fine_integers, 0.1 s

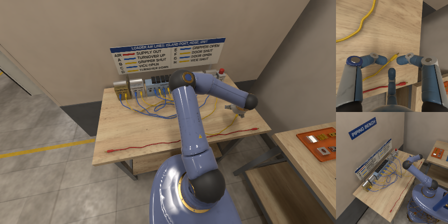R 423 -386 96, 45 -39 -80, -42 -88 19, 24, tips 0 -20 133, 17 10 133, -17 10 132. Base. Head -12 52. Camera 13 136 710, 60 -13 -79, -21 -98 0
42326,-38619,9571,26675,-5203,7774,2409,0,-2025,13277,1732,966,13277,-1749,983,13241,0,0,0,-2092,9067

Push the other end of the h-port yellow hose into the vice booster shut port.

39133,-41506,7407,26302,-6264,6240,2405,0,-2020,13277,1746,969,13289,-1739,985,13248,-7,3,1,-2093,9060
